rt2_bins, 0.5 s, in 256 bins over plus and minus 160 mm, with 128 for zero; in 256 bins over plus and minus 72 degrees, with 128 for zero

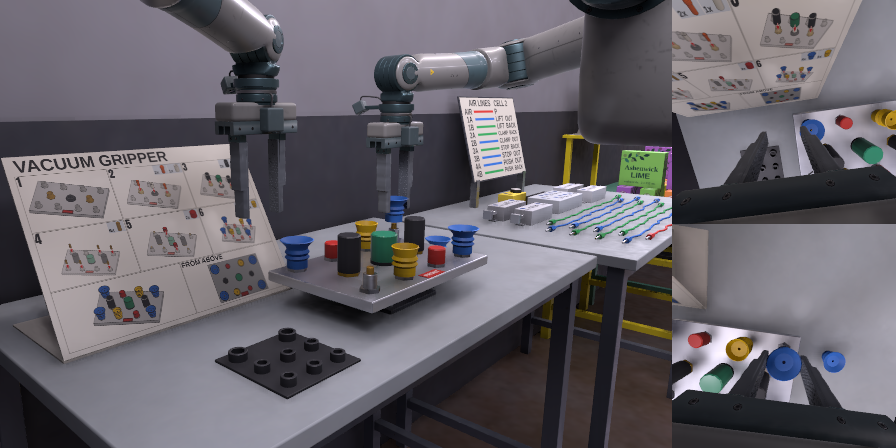R 549 -107 140, 0 -1 -100, 0 -100 1, 57. L 568 231 177, 0 0 -100, 1 -100 0, 59. Base. Camera -118 797 340, 66 -72 -21, -74 -68 0

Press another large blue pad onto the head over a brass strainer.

0 128 128 114 128 128 128 163 128 128 128 128 128 128 136 128 128 128
